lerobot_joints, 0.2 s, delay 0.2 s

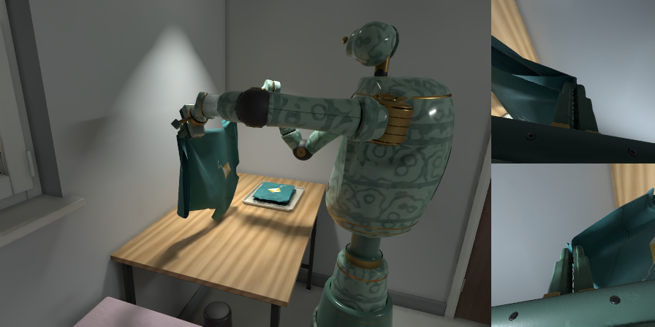R joints 43 4 5 112 130 123 46, 576 -330 493, 79 -22 -58, -58 7 -81, 4. L joints 99 22 -101 74 84 -37 -51, 677 33 468, 67 -47 -57, 46 -33 82, 3. Torso joints 484. Base. Camera 165 1044 704, 25 -92 -30, -96 -26 2
{"right_j1.pos": 42.9, "right_j2.pos": 3.8, "right_j3.pos": 5.2, "right_j4.pos": 112.5, "right_j5.pos": 129.6, "right_j6.pos": 122.6, "right_j7.pos": 46.0, "right_grip.pos": 4, "left_j1.pos": 98.6, "left_j2.pos": 22.2, "left_j3.pos": -100.7, "left_j4.pos": 73.5, "left_j5.pos": 83.5, "left_j6.pos": -37.1, "left_j7.pos": -51.2, "left_grip.pos": 3, "t1.pos": 483.8, "forward.pos": 0.0, "left.pos": 0.0, "turn_left.pos": 0.0}

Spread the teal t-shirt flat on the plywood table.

{"right_j1.pos": 38.4, "right_j2.pos": 4.6, "right_j3.pos": 4.1, "right_j4.pos": 117.6, "right_j5.pos": 126.9, "right_j6.pos": 128.6, "right_j7.pos": 43.8, "right_grip.pos": 6, "left_j1.pos": 98.4, "left_j2.pos": 25.4, "left_j3.pos": -102.6, "left_j4.pos": 81.1, "left_j5.pos": 78.8, "left_j6.pos": -38.9, "left_j7.pos": -43.9, "left_grip.pos": 0, "t1.pos": 485.7, "forward.pos": 0.0, "left.pos": 0.0, "turn_left.pos": 0.0}
